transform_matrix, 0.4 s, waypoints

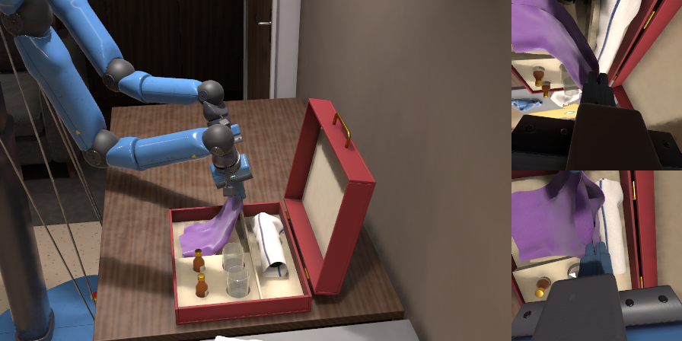R 562 -330 213, 27 31 -91, 96 -1 28, 2. L 563 -218 212, 24 -47 -85, 96 -1 28, 2. Base. Camera 366 -1736 1172, 14 84 -53, 99 -16 1
right matrix: -0.077 0.958 0.274 0.562 0.952 -0.011 0.307 -0.330 0.297 0.285 -0.911 0.213; gripper: 0.002
left matrix: 0.144 0.959 0.243 0.563 0.883 -0.013 -0.469 -0.218 -0.447 0.282 -0.849 0.212; gripper: 0.002
base: 0.000 0.000 0.000

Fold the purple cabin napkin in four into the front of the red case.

right matrix: -0.075 0.961 0.267 0.563 0.952 -0.010 0.305 -0.329 0.296 0.277 -0.914 0.212; gripper: 0.000
left matrix: 0.144 0.959 0.243 0.565 0.883 -0.013 -0.469 -0.218 -0.447 0.282 -0.849 0.210; gripper: 0.006
